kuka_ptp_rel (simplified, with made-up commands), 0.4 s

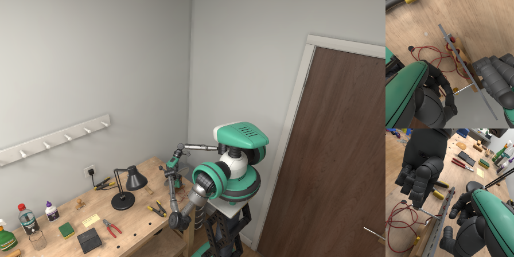R joints 54 15 -61 67 90 -70 -50, 460 58 149, -18 9 -98, 1 100 9, 6, tips 18 32 106, 18 62 108, 6 43 74, -10 40 66, -21 39 59. L joints 9 31 -26 116 53 -82 134, 391 49 153, 15 -92 -37, -1 -38 93, 0, tips 17 -39 106, 19 -51 108, 7 -45 63, -10 -43 56, -22 -42 51. Torso joints 455. Base. Camera -566 968 1406, 58 -62 -52, -72 -70 3

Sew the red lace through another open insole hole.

R: PTP_REL {A1 -0.02, A2 0.04, A3 -0.01, A4 0.11, A5 -0.02, A6 0.02, A7 0.06}
R: GRIP(6.1)
L: PTP_REL {A1 3.43, A2 -1.63, A3 -0.39, A4 -4.29, A5 0.55, A6 -0.47, A7 -1.51}
